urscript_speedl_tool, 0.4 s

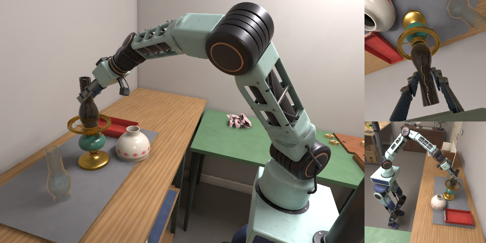R -316 293 717, -68 69 26, -37 -1 -93, 41. Base. Camera 604, 4 45 89, 100 -10 0

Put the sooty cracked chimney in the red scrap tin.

speedl(in_tool([-0.010, 0.001, -0.010, 0.00, 0.00, 0.00]), a=5)
rq_move(197)
set_base([0.000, 0.000, 0.000])
